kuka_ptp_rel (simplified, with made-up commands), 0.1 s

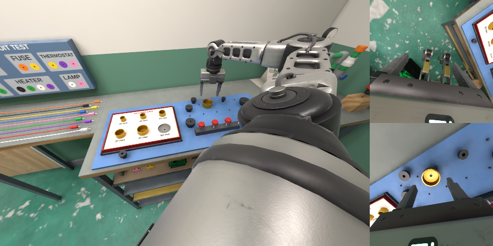R joints 60 95 -68 82 -87 82 -136, 324 -600 855, 0 0 -100, -83 -56 0, 75. L joints 115 40 -86 111 116 -102 74, 360 136 1057, 0 0 -100, 0 -100 0, 110. Torso joints 341. Base. Head -53 46. Camera 88 -65 1215, 42 -56 -72, -80 -60 0

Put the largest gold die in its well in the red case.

R: PTP_REL {A1 -0.73, A2 -0.22, A3 -0.70, A4 -0.16, A5 0.17, A6 -1.43, A7 -0.02}
L: PTP_REL {A1 0.01, A2 0.04, A3 0.01, A4 0.05, A5 0.01, A6 0.00, A7 0.01}
